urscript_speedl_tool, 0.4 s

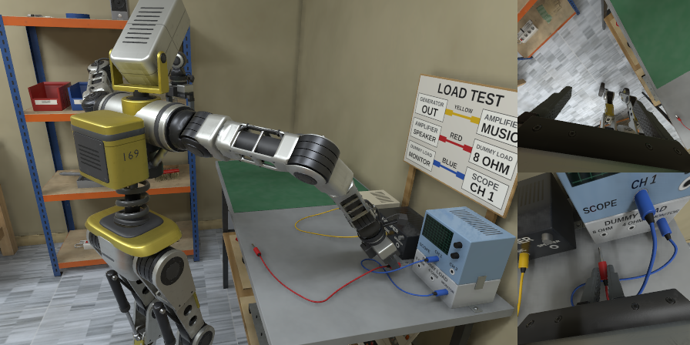R 395 588 802, 59 80 13, 21 0 -98, 14. L -304 308 1366, 0 100 0, 81 0 -59, 110. Base. Camera 630, 1 37 93, 100 -3 0

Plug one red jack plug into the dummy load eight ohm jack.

speedl(in_tool([0.049, 0.035, 0.035, 0.01, 0.00, -0.02]), a=5) # right
rq_move(255) # right
speedl(in_tool([0.000, 0.000, 0.000, 0.00, 0.00, 0.00]), a=5) # left
rq_move(0) # left
set_base([0.000, 0.000, 0.000])
